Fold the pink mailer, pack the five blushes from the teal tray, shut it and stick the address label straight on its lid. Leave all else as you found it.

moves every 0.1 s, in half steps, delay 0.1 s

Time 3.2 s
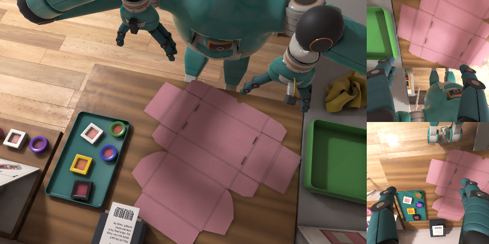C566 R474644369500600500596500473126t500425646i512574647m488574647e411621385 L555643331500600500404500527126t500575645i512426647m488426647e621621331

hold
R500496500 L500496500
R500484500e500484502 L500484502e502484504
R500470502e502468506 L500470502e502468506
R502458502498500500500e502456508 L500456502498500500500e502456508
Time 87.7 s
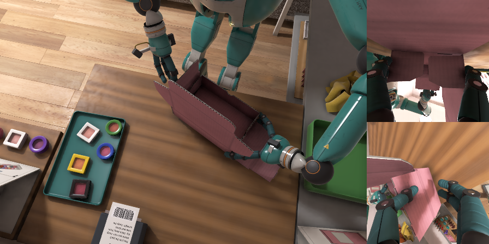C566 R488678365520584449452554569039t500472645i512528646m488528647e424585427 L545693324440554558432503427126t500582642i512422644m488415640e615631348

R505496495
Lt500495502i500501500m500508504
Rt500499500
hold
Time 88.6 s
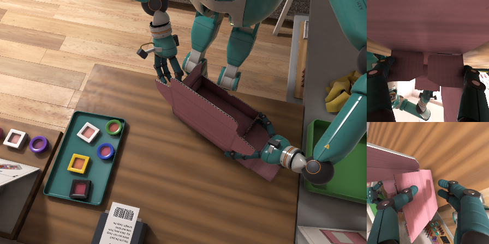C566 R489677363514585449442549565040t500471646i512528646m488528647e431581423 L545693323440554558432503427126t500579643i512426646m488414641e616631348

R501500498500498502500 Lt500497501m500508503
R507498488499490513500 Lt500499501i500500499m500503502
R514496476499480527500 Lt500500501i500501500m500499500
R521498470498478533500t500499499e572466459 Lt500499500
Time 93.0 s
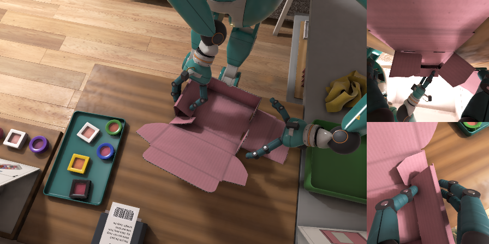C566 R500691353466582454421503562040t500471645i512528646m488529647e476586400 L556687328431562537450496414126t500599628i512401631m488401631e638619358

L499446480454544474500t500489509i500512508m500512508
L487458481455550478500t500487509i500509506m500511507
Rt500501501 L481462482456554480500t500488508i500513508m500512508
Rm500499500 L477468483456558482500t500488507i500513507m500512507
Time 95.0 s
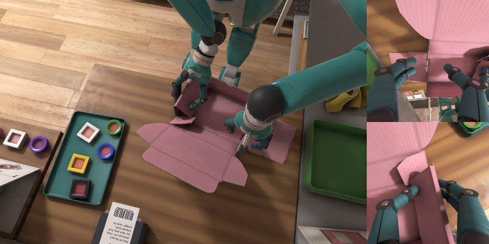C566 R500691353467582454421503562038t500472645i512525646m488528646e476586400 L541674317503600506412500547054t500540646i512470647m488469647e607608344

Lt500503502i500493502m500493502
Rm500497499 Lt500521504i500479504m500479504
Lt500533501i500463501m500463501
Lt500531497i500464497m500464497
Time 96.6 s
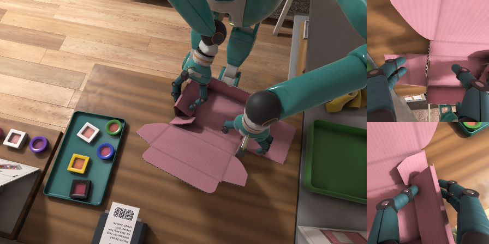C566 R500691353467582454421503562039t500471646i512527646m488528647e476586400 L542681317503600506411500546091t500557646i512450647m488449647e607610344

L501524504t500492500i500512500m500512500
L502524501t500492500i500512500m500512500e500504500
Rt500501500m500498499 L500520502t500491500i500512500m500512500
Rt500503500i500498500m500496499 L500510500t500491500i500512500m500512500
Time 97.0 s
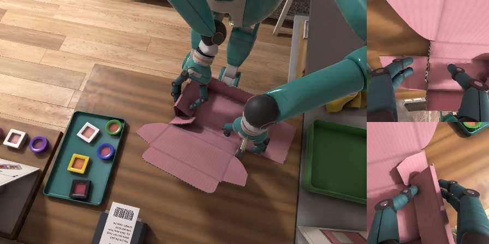C566 R500691353467582454421503562040t500470645i512527646m488528647e476586400 L542686318503600506411500546067t500548646i512464647m488464647e607612344

Rt500505500i500497500 L500504500t500491500i500511500m500512500
Lt500489500i500505500m500505500
Rt500502500i500499500 Lt500488500i500504500m500505500
Ri500501500m500498500 Lt500495500i500505500m500505500
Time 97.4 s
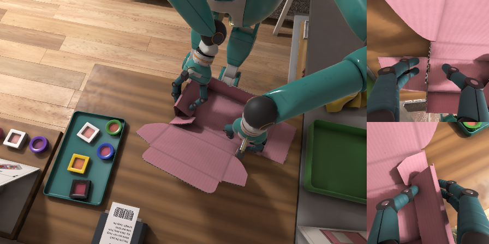C566 R500691353467582454421503562038t500472645i512525647m488528647e476586400 L542687318503600506411500546044t500536646i512475647m488475647e607613344

Rt500501500 Lt500494499i500505500m500505500
Lt500494499i500505500m500505500
Rt500501500i500501500m500498500 Li500505500m500505500
Rt500501500 Lt500495500i500505500m500505500
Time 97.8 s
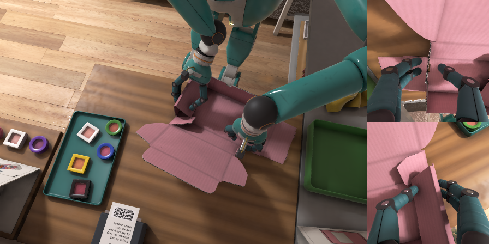C566 R500691353467582454421503562039t500471646i512526647m488528647e476586400 L542687318503600506411500546030t500528645i512480647m488480647e607613344

Rt500500499m500499500 Lt500495500i500505500m500505500
Lt500496500i500505500m500506500
Lt500495500i500505500m500506500
Rt500501501 Lt500495500i500505500m500506500
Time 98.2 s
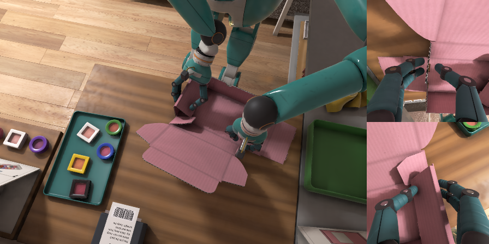C566 R500691353467582454421503562040t500470645i512527647m488528647e476586400 L542687318503600506411500546019t500522645i512486647m488487647e607613344

Rt500502500m500498499 Lt500495500i500505500m500506500
Rt500503500i500499500m500497499 Lt500495500i500506500m500506500
Rt500502500 Lt500495500i500506500m500505500
Rm500498500 Lt500495500
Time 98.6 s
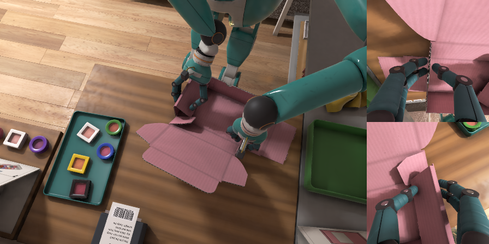C566 R500691353467582454421503562039t500471645i512527647m488528647e476586400 L542687318503600506411500546006t500516645i512492647m488493647e607613344

Rt500501500i500501500 Lt500495500
Lt500495500
Rm500499500 Lt500495497i500506497m500506497
Lt500488494i500513494m500513494
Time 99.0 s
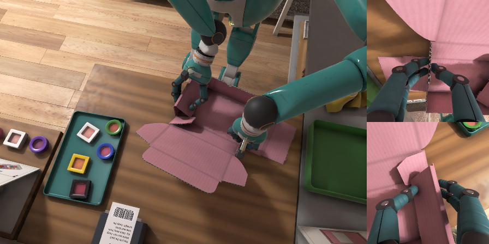C566 R500691353467582454421503562039t500471645i512527647m488528647e476586400 L542687318503600506411500546000t500512646i512495647m488495647e607613344

Lt500480489i500518490m500519490
Lt500479488m500518490
L500500502498500500500i500517491
Rt500501500 L504500507487500507500t500479489m500518491
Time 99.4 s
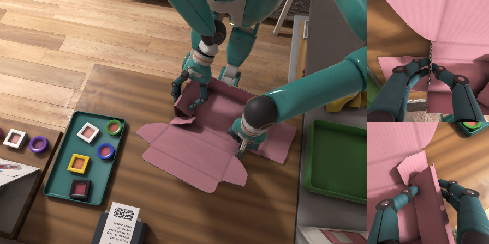C566 R500691353467582454421503562040t500471645i512527647m488528647e476586400 L542687318503600506411500546000t500511645i512497646m488497646e607613344

L507502513476500512500
L508502516473500515500
L509504518473500515500
L509504518473500515500
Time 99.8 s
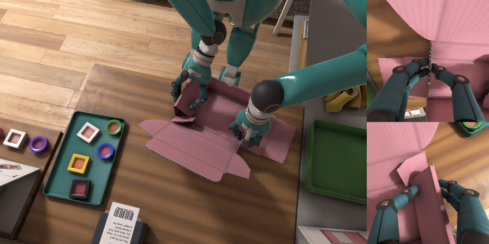C566 R500691353467582454421503562040t500471645i512527647m488528647e476586400 L543687320495599489411500546000t500511645i512497646m488497646e615611346

R500498498497496497500 L506506517477500514500
R495492497494480483500t500501500 L503504512484500510500
R490484494490464469500t500499500 L501504506491500504500
R490478494491460465500t500500499
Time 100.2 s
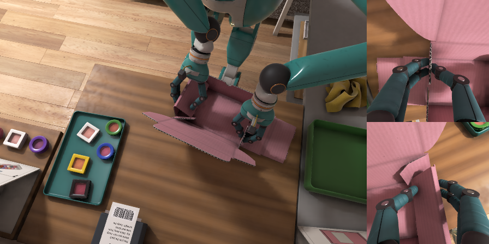C566 R499690352478583448416511554041t500471646i512528647m488530647e471584401 L545688322487596474411500546000t500511645i512497646m488497646e623610349

R495474497493464471500t500501500 L500504502497500503500
R500474498496472476500t500503500i500499500m500496499e434490531 L501504504497500503500
R501476498498478482500t500505499i500496499m500493498 L503504503
R501484498 L500504502498500500500
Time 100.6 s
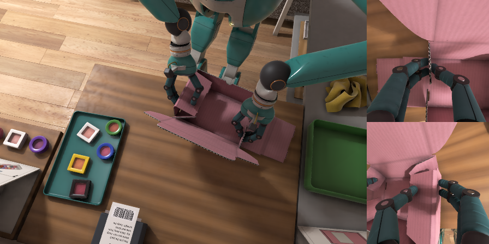C566 R499685352508582443410531532041t500471646i512528647m488530647e451582408 L545688323485595472411500545000t500511645i512496646m488498646e624611350

R500494498t500503500i500497500m500495499
Rt500501500i500499500m500497499
Rt500499500 Li500519490m500516491
Rm500498500
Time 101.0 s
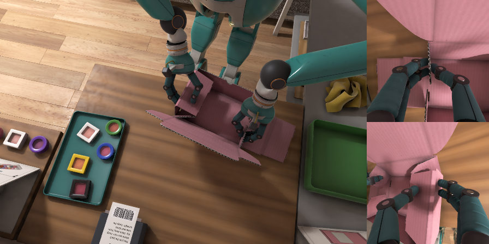C566 R499684352512582443410533529038t500472645i512527647m488528647e448581410 L545688323485594470411500545000t500511645i512496647m488498646e624611350

Ri500499500
Ri500500499
Ri500500499
hold
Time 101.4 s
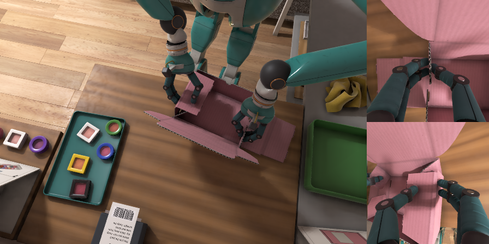C566 R499684352512582443410533529040t500471645i512528646m488529647e448581410 L545688323485594470411500545000t500511645i512496646m488498646e624611350

Rt500501500i500499500
R500502500500498498500t500503500i500498500m500496499
R500500500498498490500
R498500500494500485500t500502500
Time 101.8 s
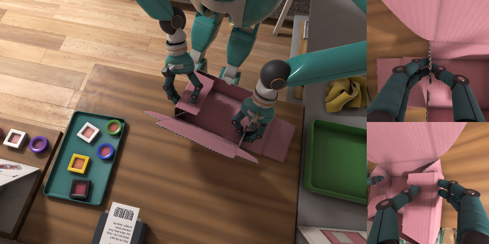C566 R499684352513581443410534528039t500472645i512528646m488529647e448581410 L545688323485594470411500545000t500511645i512496646m488498646e624611350

R498498499491500482500i500499500m500497499
R498498499491500482500t500499500
R498498499492500484500e445548526
R498498499492500485500m500498500 L500504502498500500500
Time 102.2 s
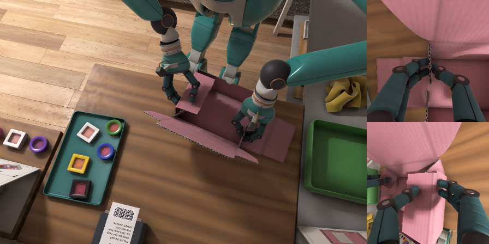C566 R499683352523576439416547526038t500473645i512527646m488529646e437588414 L545688323485594470411500545000t500511645i512496646m488498646e624611350

Rt500499500 L502508508486500503500
R500500500i500501500 L503510514479500505500
L506512515475500508500
L503512514475500508500
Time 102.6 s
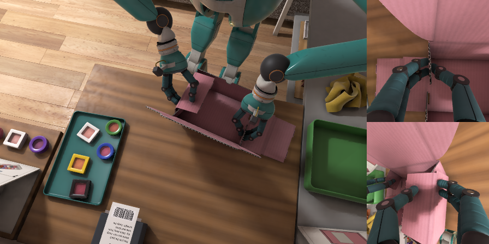C566 R499683352527573437418552525040t500472645i512527646m488530647e432594417 L545689324483590460410502544000t500511645i512496646m488498646e626612351

L503514514475500508500
Rt500501500i500499500m500496499 L503516514476500510500e510522506
L505516513476502510500
L503514512480502509500
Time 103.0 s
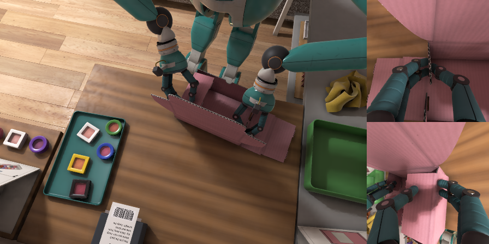C566 R499683352527573437418552525040t500472645i512527646m488530647e431594417 L546690327477579444410504543000t500511645i512496646m488498646e629616352

L502512508489500505500m500515492
hold
Rm500496500
Rt500499500
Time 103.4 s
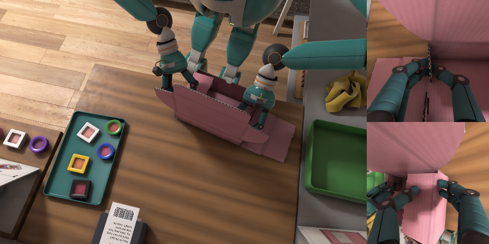C566 R498683352527573437418552525039t500472645i512527646m488530647e431594417 L546691327474574438410504543000t500511645i512496647m488498646e630619353

hold
Ri500500501
hold
R502502500503500505500t500501500i500499500
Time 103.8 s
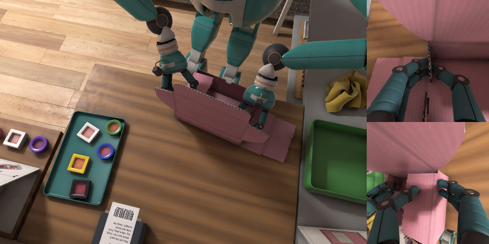C566 R498683352527573437418552525040t500472645i512528647m488531647e431594417 L547691328474574438410504543000t500511645i512496647m488498646e630619353

R503506503508496523500 L500506502500502500500
R501512506512496538500 L500508502499502502500
R503518503513504542500t500499500 L502508501499502502500
R503524503509512537500t500501500i500501500m500499500e598472455 L500508502499502502500
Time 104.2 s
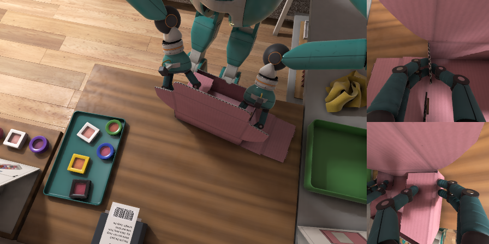C566 R498684352514580441410534526038t500472645i512527646m488528647e440587412 L547691328473573437410504543000t500511645i512496646m488498646e630619354

R502530501508516533500t500499501m500501500 Le513526509
R502536501508516531500t500499501 L495510505500502502500i500520489e522554521
R496500499500494492500 L500502498500500500500e492486494
Rt500498502 Le483460484
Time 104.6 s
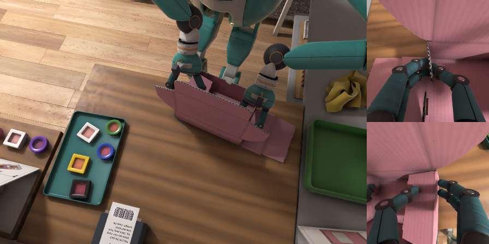C566 R500685352494581442408518534038t500473644i512528646m488528647e458581405 L546692328471571436410502544000t500511645i512495647m488498646e633625356

Rt500498502
hold
hold
R502518501504508516500t500501500 L500506500e510522508
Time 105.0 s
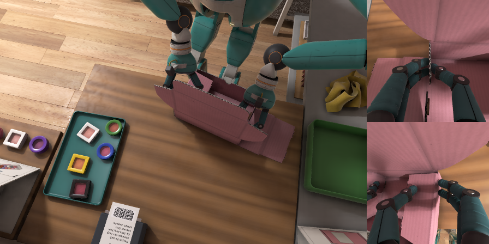C566 R499685352504581442408525530042t500469647i512528647m488529647e451582408 L546691328471572436410503544000t500511645i512496646m488498646e631620354

R502532501507516527500t500501499 L497508503500502500500e519550520
R504532501507516527500t500502499 L490510509500506502500e525584535
R502528500508514523500 L490510509e529610550
R501520498504512517500 L506506499498498500500e533610564
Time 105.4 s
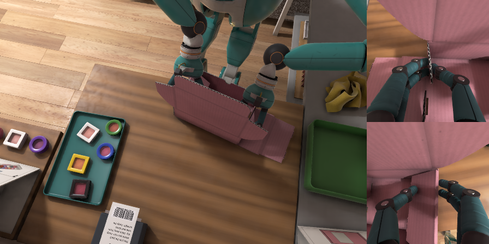C566 R499689352486582445408510539042t500470646i512529647m488529647e462583403 L545692329469571437411502546000t500511645i512495646m488498646e635629358

R498518500503508512500m500498500e528518487 L513506495m500514493e524570547
Rt500502500 L509506496e512528522
Rt500503500i500497500
R496516501m500497499
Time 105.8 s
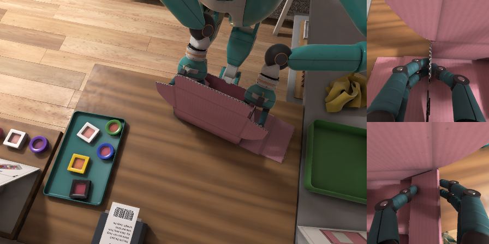C566 R499689352479581446410505542043t500469645i512530647m488530647e468584402 L547692328470570436411502545000t500511645i512497646m488497646e639644367

hold
Rt500504500i500497499m500496499
Ri500496499 Lt500484492i500514493m500512494
L502504500t500494498i500505498m500504498
L502502500t500501500i500499500m500499500
Rt500505500m500495499 L502500500t500502500i500498500m500498500
Ri500495499 L501500498t500503500i500497500m500497500
Lt500504500i500496500m500496500
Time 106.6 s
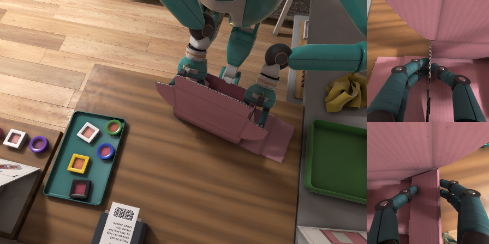C566 R499689352479581446410505542043t500470645i512529647m488529647e468584402 L547692329470571436411502545002t500514645i512494647m488495647e639644367

Lt500512500i500485500m500484500
Rt500506501m500494500 Li500484500m500484500
L500500498t500506500
Rt500507500i500494499m500494499 Lt500501500m500494500
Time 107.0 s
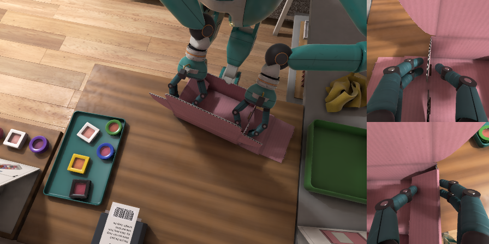C566 R499689352479581446410505542042t500469646i512529647m488529647e468584402 L547692328470571436411502545026t500524645i512481647m488481647e639644367

hold
hold
L499502496
Rt500507499m500493498
L500502498
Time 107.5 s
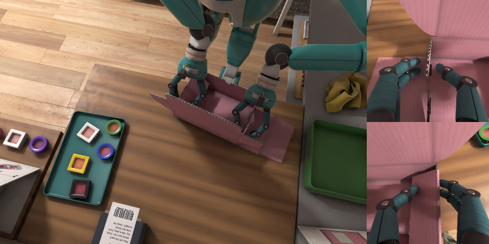C566 R499689352479581446409505542042t500470646i512529647m488529647e468584402 L547692328470571436411503545030t500524645i512477647m488477647e639644367

Rt500508499i500493499
hold
L503482505512498497500
Rm500492499 L508450523533498492500
L510426531549496492500
Rt500509498 L517428525559488497500e499444482
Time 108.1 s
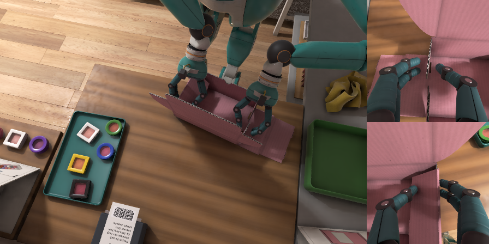C566 R499689352479581446409505542042t500470646i512529647m488529647e468584402 L548687331472578443410500544030t500524645i512477647m488477647e639638364

Ri500492499m500492498 L523436511565480504500e507460494
L527454499567470512500
Rm500492498 L529468491565458519500
Rt500510498 L528486487563448519500
